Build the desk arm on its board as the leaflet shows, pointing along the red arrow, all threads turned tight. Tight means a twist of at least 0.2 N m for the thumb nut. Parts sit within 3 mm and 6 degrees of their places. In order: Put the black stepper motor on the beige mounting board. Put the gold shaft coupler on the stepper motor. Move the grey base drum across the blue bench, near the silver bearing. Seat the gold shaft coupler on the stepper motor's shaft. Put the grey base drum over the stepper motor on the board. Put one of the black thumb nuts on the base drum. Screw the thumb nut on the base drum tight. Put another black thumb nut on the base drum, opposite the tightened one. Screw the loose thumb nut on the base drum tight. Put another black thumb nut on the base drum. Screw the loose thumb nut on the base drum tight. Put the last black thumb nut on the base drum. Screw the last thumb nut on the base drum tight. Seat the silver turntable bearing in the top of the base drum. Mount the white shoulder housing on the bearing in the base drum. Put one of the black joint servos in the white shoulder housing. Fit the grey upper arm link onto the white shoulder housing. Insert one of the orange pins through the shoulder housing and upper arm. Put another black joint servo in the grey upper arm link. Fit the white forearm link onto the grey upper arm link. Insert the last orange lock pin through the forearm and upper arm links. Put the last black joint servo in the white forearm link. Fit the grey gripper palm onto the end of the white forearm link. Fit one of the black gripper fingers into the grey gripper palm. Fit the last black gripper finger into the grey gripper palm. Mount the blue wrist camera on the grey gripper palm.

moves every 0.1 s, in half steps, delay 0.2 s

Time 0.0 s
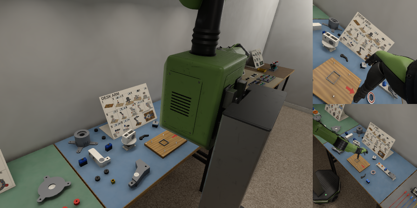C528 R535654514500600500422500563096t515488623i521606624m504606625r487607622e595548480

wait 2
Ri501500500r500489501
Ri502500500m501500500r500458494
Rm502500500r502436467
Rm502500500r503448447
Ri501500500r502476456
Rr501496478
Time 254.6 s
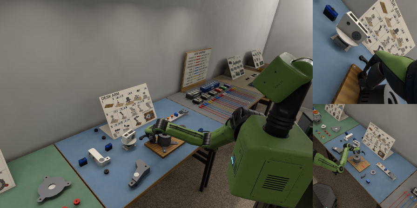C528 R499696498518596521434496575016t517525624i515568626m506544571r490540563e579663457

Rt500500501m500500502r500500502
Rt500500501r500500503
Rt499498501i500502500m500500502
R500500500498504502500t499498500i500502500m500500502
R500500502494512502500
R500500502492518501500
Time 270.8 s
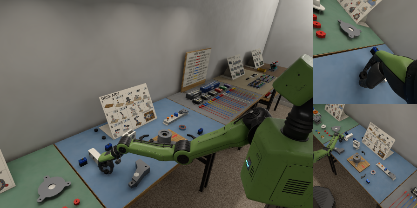C528 R439702436500600500403500525015t515526625i515568626m506543574r490540566e535649419

Rt500503499i500495499
Rt500507498i501491497m500500498r500500498
Rt501512496i502488495m500500497r500500497
Ri502489496m500500497
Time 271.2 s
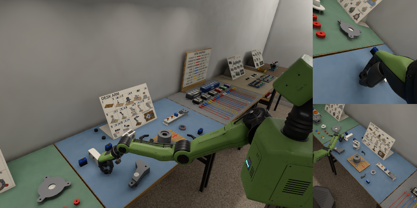C528 R439702436500600500403500525011t515528625i515564627m506543574r490540566e535649419

R500500498t502514496i502488496m500500497r500500497
Rm500500497r500500497
Rt501513497m500500497
Rm500500497r500500497
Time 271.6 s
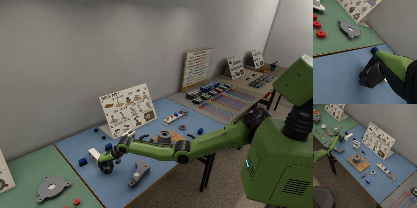C528 R439702436500600500403500525010t515528624i516563625m506543571r490540563e535649419

hold
R502490502500502500500m500500497r500501497
R506472506498504500500
R521460517496512498500m500500497r500501498
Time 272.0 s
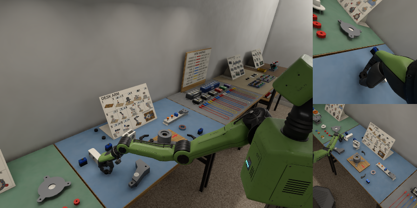C528 R439702436500600500403500525010t515528624i516563625m506544567r490540559e535649418

R544456531492524497500
R565458541488534495500
R577456541488538495500m500501499r500502499
R586458538488538495500
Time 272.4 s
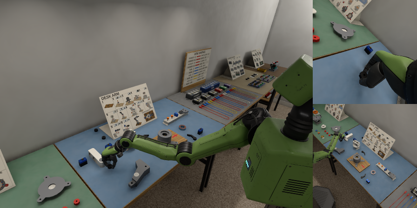C528 R445694440501600496407502536010t515528624i516563625m506544564r490541557e539652420

R596462537490540495500
R602468537492540493500
R606474539494540494500
R608482539496540494500
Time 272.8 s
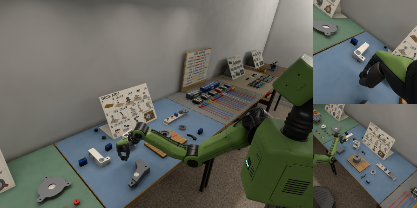C528 R463686448500599488420508560010t515528624i516563625m506545563r490543556e550661426

R610490540500540494500
R612498540502540494500
R612506540504538494500
R612512536506536494500
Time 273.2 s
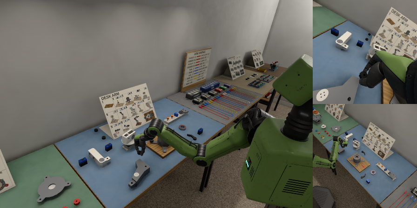C528 R483683454500599486437511577010t515528624i516563625m506545563r490543556e564666434

R610516534508534497500
R612516530508534497500
R612514528510532497500
R603510523510528497500
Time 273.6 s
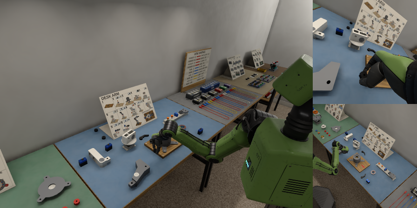C528 R505685461499600490459509591010t515528624i516563625m506545563r490543556e582669443

R587508518510524497500
R559504510506516496500
R528502504
hold
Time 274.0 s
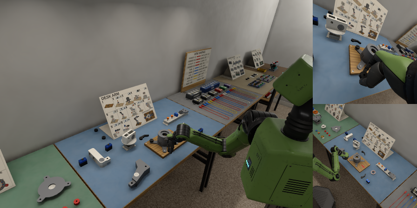C528 R526687466499600497479502598010t515528624i516563625m506545563r490543556e600666451

R500500502
R500500502500500500500
hold
hold
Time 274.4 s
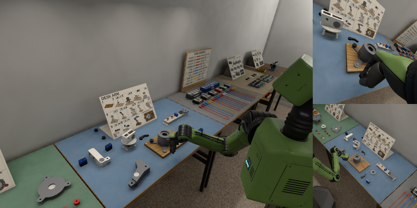C528 R530687467500600499482501598010t515528624i516563625m506545563r490543556e603666452

B502500495
B508500482
R500500500 B517499464
R500500500500500500500 B524499447
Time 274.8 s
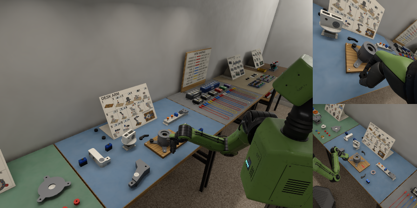C528 R530687467500600499482501598010t515528624i516563625m506545563r490543556e603665452

B529498436
B530498433
R502500500t502513496i501489497m500501499 B528498437
B523499450
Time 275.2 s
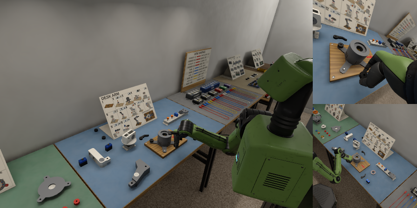C528 R538687481500600499497501600010t515528624i516563625m506545563r490543556e607665454

B516499467
R500498500 B507500486
R498498500
hold
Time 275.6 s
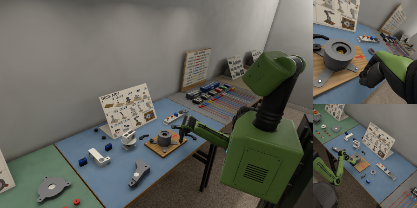C528 R546687491500600499510501599010t516529624i515564626m506545562r490543556e612665456

hold
hold
hold
hold
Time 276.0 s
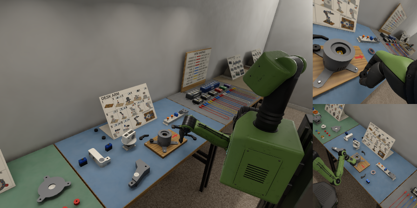C528 R546687491499600499510501599010t516529624i515564626m506545562r490543556e612665456

R498500502
R489500515t500512497i502487496
R478504533502498500500
R473510540502494498500
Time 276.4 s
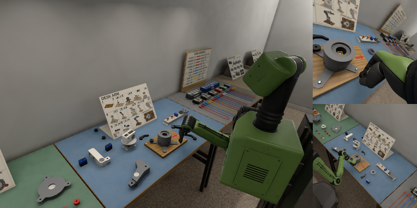C528 R545687491499600499510501599010t516529624i515564626m506545562r490543556e612665456

R477518537502492498500
R487524521500492500500
R495526508500492500500
R500518500
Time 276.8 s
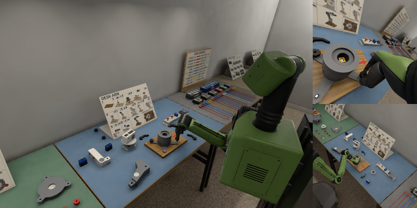C528 R540690499500600500506500600010t515529624i515563625m506545562r490543556e608665457

hold
hold
R500500500
hold
hold
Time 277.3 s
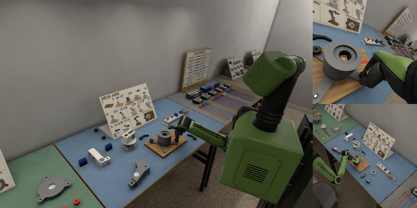C528 R540693499500600500503500600010t515529624i515563625m506545562r490543556e609666456

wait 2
R502500500502500500500
R502502500
R502502500
R500504500500498500500
R500506500
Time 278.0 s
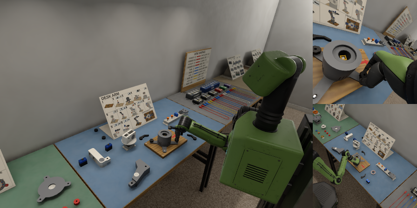C528 R541693499500600500503500600010t515529624i515563625m506545562r490543556e609665457

R500506498500498500500
R500506498
R500506500500498500500
R500506500500498500500
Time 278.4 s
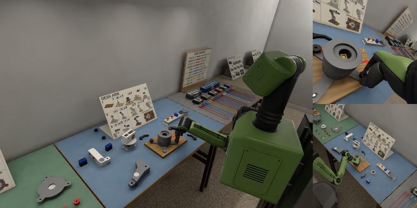C528 R541694499500600500502500600010t515529624i515563625m506545562r490543556e610666456

R500506500
R500504500500498500500
hold
R500502500
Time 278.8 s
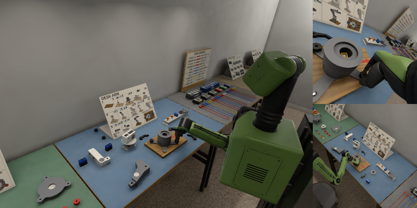C528 R541696499500600500501500600010t515529624i515563625m506545562r490543556e611666456

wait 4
Rt500506498i501494498m500500501r500500501
Rt500496500i500504500m500500502r500499502
Rt498495500i501505500m500500503r500499503
Rt493497500i506503500
Rt488502500i512498500m500500502r500500502
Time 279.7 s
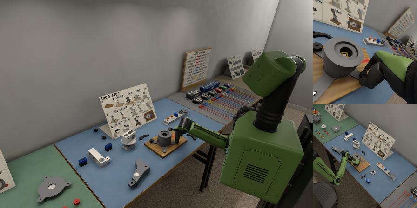C528 R541696499500600500500500600013t515527624i515565625m506545564r490543557e611666456

Rt486506500i514494500m500499502
Rt490508500i510493500r500500501
Rt498509500i502491499m500500502r500500501
Rt506512499i495489497
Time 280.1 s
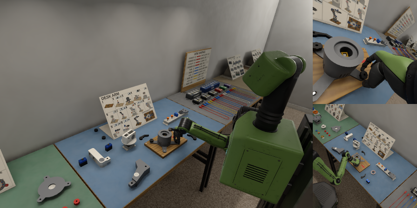C528 R541696499500600500500500600011t502528624i529563625m506545566r490542559e611666456

Rt510513498i493487496r500500501
Rt511507499i494491497
hold
Rt511507499i494491497m500500501r500500501
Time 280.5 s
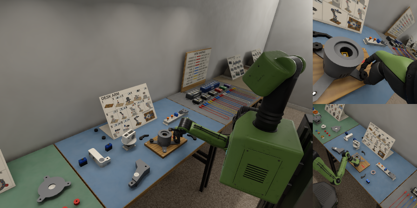C528 R541696499500600500500500600001t502535624i528558625m506545568r490542560e611666456

Rt511508498i494491496
Rt512509497i494491496
Rt512510497i494490496
Rt512511497i495489496
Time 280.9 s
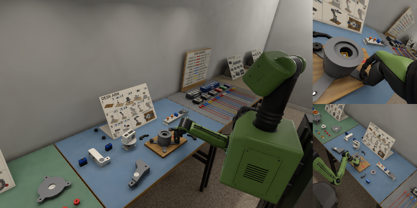C528 R541696499500600500500500600006t505532624i524560626m506545569r490542561e611666456

Rt511512496i496489496
Ri497488496
Rt504500500i497501500
Rt502497500i498504500
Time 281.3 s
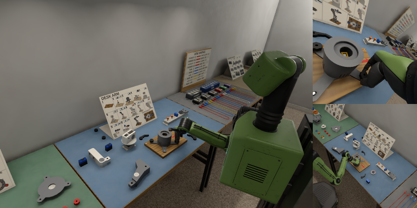C528 R541696499500600500500500600011t512528625i518563626m506545569r490542561e611666456

Rt501497500i500505500
Rt496498499i504503499
Rt490501500i510500500
Rt486505500i514495500
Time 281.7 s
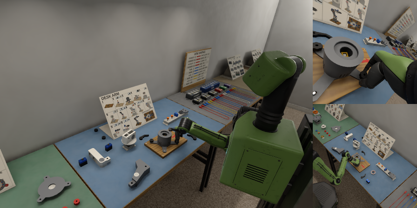C528 R541696499500600500500500600016t515525625i515567626m506545569r490542561e611666456

Rt487507500i512493500
Rt495509499i505492499
Rt504511499i498490498
Rt509513499i493487497
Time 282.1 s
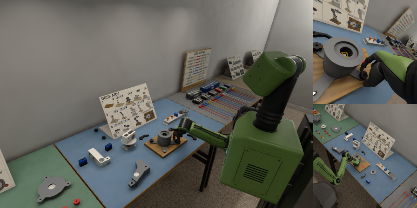C528 R541696499500600500500500600009t500530625i530562625m506545569r490542561e611666456

Rt511508500
Ri494491497
Rt511507499
Rt512508498i494491496
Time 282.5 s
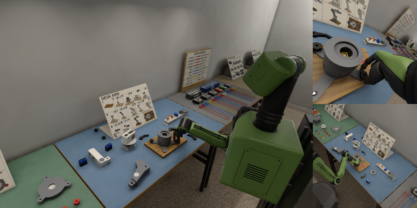C528 R541696499500600500500500600002t502534625i528558626m506545569r490542561e611666456

Ri494491495
Rt513509497i494490496
Rt513511497i494490496
Rt512512496i494489496
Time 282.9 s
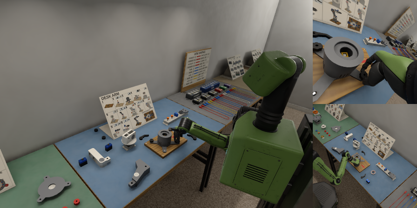C528 R541696499500600500500500600007t505531625i524561625m506545569r490542561e611666456

Rt511513496
Rt505500499i496500499
Rt503498500i499502500
Rt502496500i500504500
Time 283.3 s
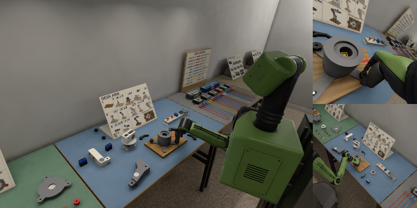C528 R541696499500600500500500600011t514528625i516563625m506545569r490542561e611666456

Rt499497500i503503500
Rt493500500i508501500
Rt487504500i512497500
Rt486507500i513494500
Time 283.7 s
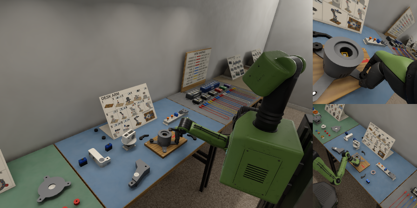C528 R541696499500600500500500600016t515525625i516567625m506545569r490542561e611666456

Rt491508500i508493500
Rt500510499i501491499
Rt508512499i495488497
Rt510512498i493487496
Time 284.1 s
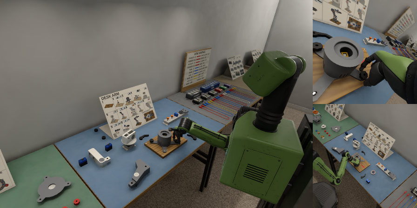C528 R541696499500600500500500600007t500531625i531561626m506545569r490542561e611666456

Rt511508499i494490497
Rt511507499i494490497
Rt512507499i494490496
Rt512508498i493490496
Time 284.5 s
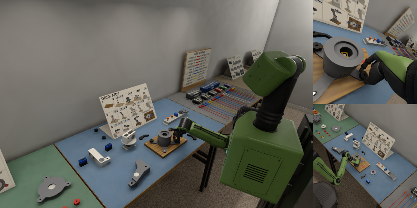C528 R541696499500600500500500600003t502534624i528559626m506545569r490542561e611666456

Rt512509497i493490495
Rt512511496i494489495
Rt511512496i495488495
Rt510513496i496488496
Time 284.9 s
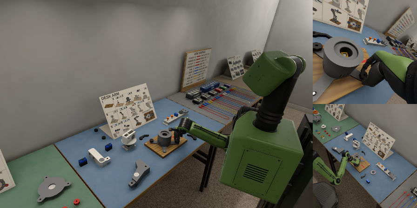C528 R541696499500600500500500600009t508530625i522562626m506545569r490542561e611666456

hold
Rt502499500i497502500
Rt501496500i499504500
Rt499496500i500504500
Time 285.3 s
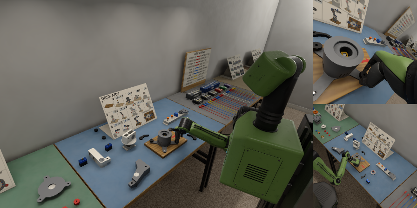C528 R541696499500600500500500600011t515529625i516563626m506545569r490542561e611666456

Rt495498500i505502500
Rt489502500i511499500
Rt486506500i514495500
Rt489508499i511493499
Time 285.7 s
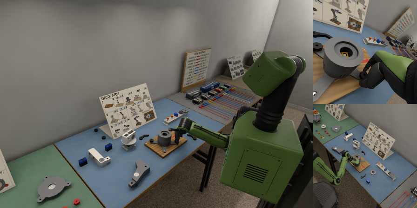C528 R541696499500600500500500600016t512525625i518567626m506545569r490542561e611666456

Rt496509499i503492499
Rt505511499i497489498
Rt509512499i493487497
Rt511508500i494490498
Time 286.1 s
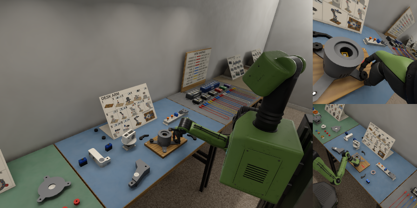C528 R541696499500600500500500600004t500533624i530559625m506545569r490542561e611666456

Ri494491497
Rt511507498
Rt511508498i494491496
Rt512508497i494491495
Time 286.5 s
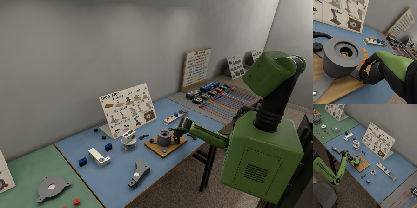C528 R541696499500600500500500600003t503534625i527559626m506545569r490542561e611666456

Rt512509497i494490495
Rt512511496i495490495
Ri495489496
Rt509513496
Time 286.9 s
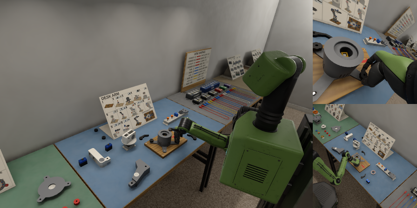C528 R541696499500600500500500600008t508530625i522561626m506545569r490542561e611666456

Rt504500500i497501500
Rt502497500i499504500
Rt501496500i499505500
Rt498497500i503503500
